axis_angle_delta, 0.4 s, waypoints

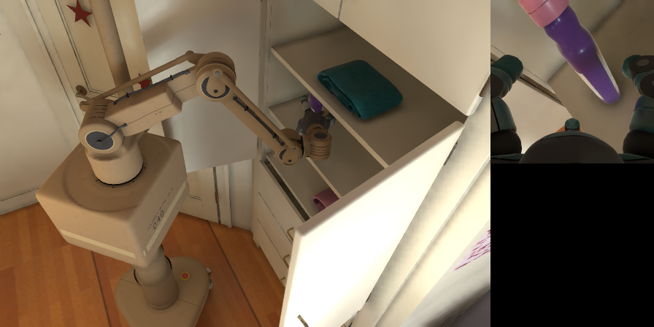R 559 433 1262, -29 92 -25, 51 -8 -86, 112, tips 0 -66 120, 58 33 120, -57 33 120. Camera 680 -637 2171, -22 63 -74, 95 32 -1

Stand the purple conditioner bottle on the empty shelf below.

position: -3.5 -9.1 1.1; rotation: -0.98 -0.11 0.16 2.4; gripper: 11.2; thumb: 0.0 0.0 0.0; index: 0.0 0.1 0.0; middle: 0.0 0.0 0.0
